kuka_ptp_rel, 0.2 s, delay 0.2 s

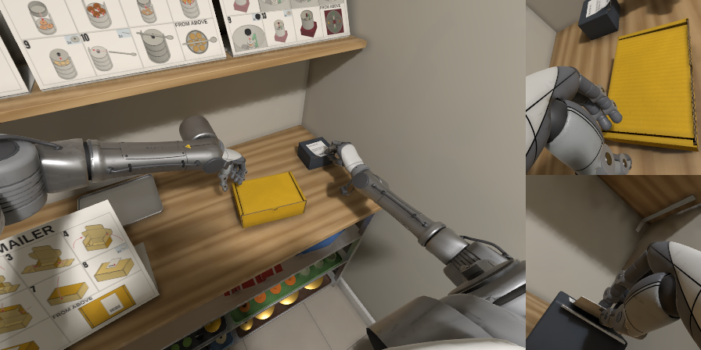R joints 5 47 -9 85 88 10 -40, 691 -559 100, 82 -3 -57, 57 -2 82, 0, tips 18 45 134, 26 57 136, 6 58 134, -11 52 131. L joints 86 18 -93 81 78 -44 24, 647 -147 143, -8 15 -99, -46 87 17, 39, tips 14 -23 134, 25 -78 136, 6 -79 136, -11 -79 132. Torso joints 858. Base. Head -23 45. Camera 131 -35 699, 65 -28 -71, -39 -92 0

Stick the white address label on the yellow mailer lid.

R: PTP_REL {A1 -0.03, A2 6.67, A3 -5.21, A4 5.98, A5 11.80, A6 7.29, A7 -5.89}
R: SET_thumb({thumb_x 0.1, thumb_y -0.5, thumb_z -0.9})
L: PTP_REL {A1 -0.05, A2 0.03, A3 0.01, A4 -0.04, A5 0.06, A6 0.04, A7 -0.11}
L: GRIP(39.2)
